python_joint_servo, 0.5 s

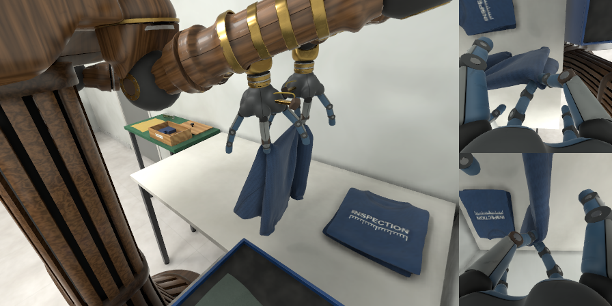R joints 81 107 -92 126 102 -76 3, 522 -406 389, 3 2 -100, 76 65 3, 0, tips 0 -5 179, 115 0 177, -8 14 178, -115 0 177. L joints -28 79 -71 95 73 -109 149, 334 -380 389, 10 -5 -99, -84 -54 -6, 1, tips 0 20 178, 114 0 178, 4 -1 175, -114 0 178. Torso joints 441. Base. Camera -206 -686 694, 68 57 -47, 61 -79 -8
right.servo_j([1.419, 1.870, -1.605, 2.207, 1.786, -1.333, 0.050])
right.gripper.move(0.000)
right.move_thumb(0.000, -0.005, 0.179)
right.move_index(0.115, 0.000, 0.177)
right.move_middle(-0.008, 0.014, 0.178)
right.move_ring(-0.115, 0.000, 0.177)
left.servo_j([-0.482, 1.370, -1.241, 1.653, 1.267, -1.910, 2.592])
left.gripper.move(0.001)
left.move_thumb(0.000, 0.020, 0.178)
left.move_index(0.114, 0.000, 0.178)
left.move_middle(0.004, -0.001, 0.175)
left.move_ring(-0.114, 0.000, 0.178)
torso.move(0.441)
base.move(0.000, 0.000, 0.000)

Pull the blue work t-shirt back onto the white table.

right.servo_j([1.418, 1.869, -1.605, 2.205, 1.787, -1.333, 0.050])
right.move_thumb(0.000, 0.018, 0.162)
right.move_index(0.116, 0.000, 0.176)
right.move_middle(0.000, -0.019, 0.155)
left.servo_j([-0.480, 1.368, -1.238, 1.653, 1.268, -1.908, 2.592])
left.gripper.move(0.000)
left.move_thumb(0.000, 0.011, 0.174)
left.move_index(0.115, 0.000, 0.177)
left.move_middle(0.000, 0.008, 0.169)
left.move_ring(-0.114, 0.000, 0.177)
